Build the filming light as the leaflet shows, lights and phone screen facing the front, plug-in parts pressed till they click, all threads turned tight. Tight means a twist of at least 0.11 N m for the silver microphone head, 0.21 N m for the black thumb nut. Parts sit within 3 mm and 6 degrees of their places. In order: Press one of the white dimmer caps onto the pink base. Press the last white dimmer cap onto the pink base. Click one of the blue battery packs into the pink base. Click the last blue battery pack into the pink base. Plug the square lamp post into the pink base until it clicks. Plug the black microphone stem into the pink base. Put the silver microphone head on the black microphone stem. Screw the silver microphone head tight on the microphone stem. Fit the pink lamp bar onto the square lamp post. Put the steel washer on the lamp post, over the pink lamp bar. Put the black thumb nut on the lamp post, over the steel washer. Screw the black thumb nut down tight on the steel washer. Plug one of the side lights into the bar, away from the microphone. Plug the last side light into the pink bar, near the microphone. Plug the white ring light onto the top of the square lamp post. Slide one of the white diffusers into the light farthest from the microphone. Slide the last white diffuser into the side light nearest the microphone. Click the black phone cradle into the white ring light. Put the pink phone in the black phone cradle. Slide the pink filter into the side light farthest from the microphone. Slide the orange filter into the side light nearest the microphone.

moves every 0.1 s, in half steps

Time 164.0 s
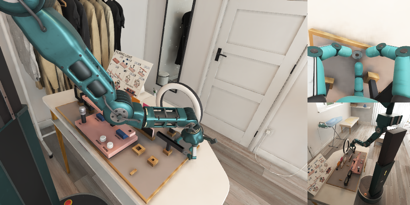C530 R557644387500600500419500442032t500476637i521512636m479512637e481571360

R498512504t500503500i498499501m503499500
R495516506t500505500i496498501m504497500
R495516506t500505500i496497500
R498510504t500504500i495497500m505497500
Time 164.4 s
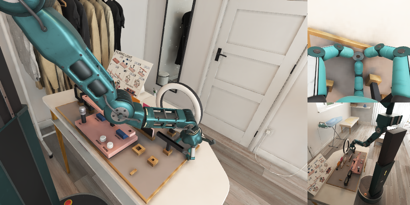C530 R557647388500600500419500442025t500480637i518510637m482510637e481571360

Rt500504500i495497500m505497500
Ri495497500m502499500
R498504500t500504500i495497500m499501500
Rt500500498i497499498m503498498
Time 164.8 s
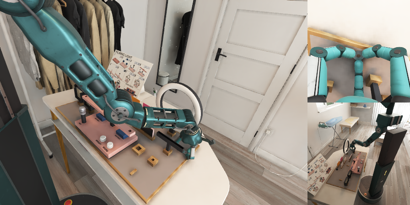C530 R557647388501600500419501442018t500483637i515508638m485509637e481570360

Rt500502497i495497496m505497497
hold
hold
R500496498t500503498m506497496
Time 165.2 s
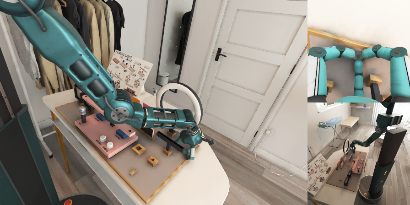C530 R556647388500600500419500441018t500483636i514508637m485509636e481571360

R505486494
R509470489i495497496
R510458485502500498500
R500438482509498495500
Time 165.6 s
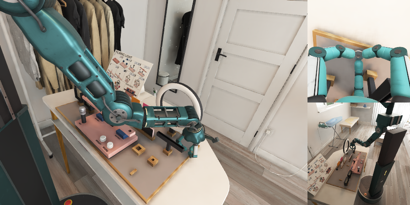C530 R558640385501600502419502441018t500483636i515508636m485509636e480571359

R488420481513494493500
R463414488515488489500
R442416500515480487500
R426426515511476489500
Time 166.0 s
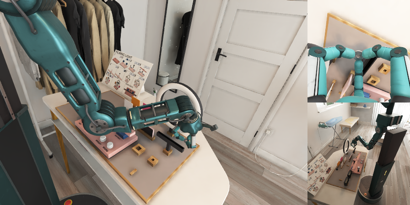C530 R549621384510599513427516434018t500483636i514508636m485509636e468578354

R417438528505472492500
R410454539498470496500
R407466547492470499500
R405474549488470501500
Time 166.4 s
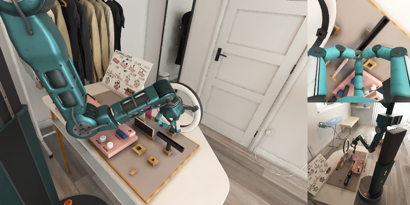C530 R529612393510599512443516419018t500483636i514508636m485509636e456582353

R403480549486468501500
R401484547486468503500
R399488544487468505500
R399488542489468505500
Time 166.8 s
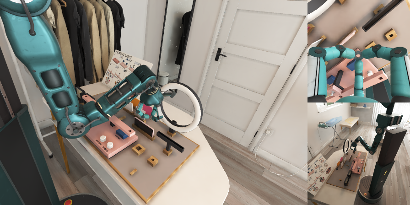C530 R508608402508600504464507407018t500483636i514508636m485509636e448583354

R400488538491468505500
R396490536495466508500
R396492536499466508500
R396498538499466508500
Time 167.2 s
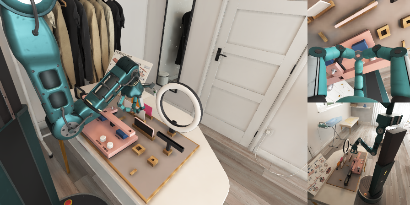C530 R485606410503600502488503401018t500483636i514508636m485509636e442584353

R398504538497468508500
R404510539497474506500
R414514540498478504500
R437516530498486502500
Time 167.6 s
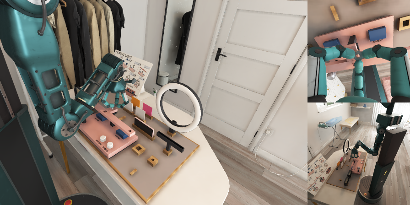C530 R466608418501600500507500400018t500483636i514508636m485509636e438584351

R462512518500492502500
R483506508500496502500t500502499i495496497m506496496
Ri495496497m506495496
Ri495496497m506495496
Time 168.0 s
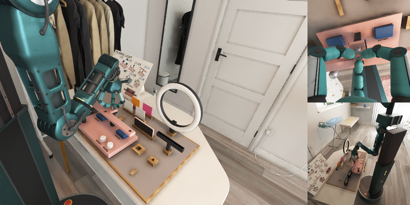C530 R462609420500600499509499400018t500482636i514508637m485509636e438584351

Ri495496496m506495496
Ri495496496m506495496
R498504502502500502500i495496496m506495496
R500508502502500504500i496496497m506495496
R500510500i496496497m506495496
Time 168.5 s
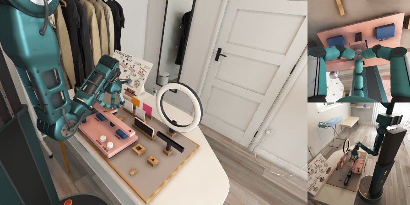C530 R462610420499600500509500400018t500482636i514508636m485509637e438584351

R500510500i496496497m506495496
R500510500i496495497m506495496
R500510500t500503499i495495497m505495496
R500510500i496495496m505495496
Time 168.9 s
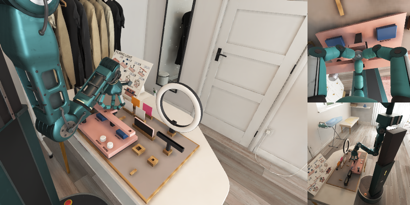C530 R462613420498600500509500400018t500482636i515508637m485508637e437584350

R500508500i496495496m505495496
R500504500i496495496m505495496
R500502500i496495496m505495496
Ri496495496m505495495
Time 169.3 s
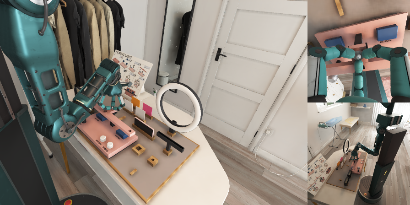C530 R462614420498600500509501400018t500482637i515508637m485508637e437584349

Ri496495496m505495495
Rt500502499i497496498m504496497
Rt500501499i499499499m501499499
Rt500499500i501500500m499500500
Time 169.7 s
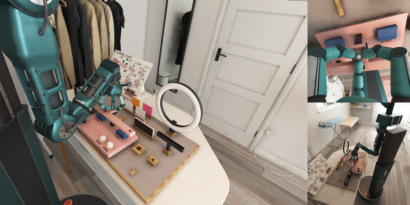C530 R462614420498600500509501400018t500482637i515508636m485508636e437584349

Rt500498500i501501500m499501500
Rt500497500i502501500m498501500
Rt500496500i504502500m496502500
Ri504502500m496502500
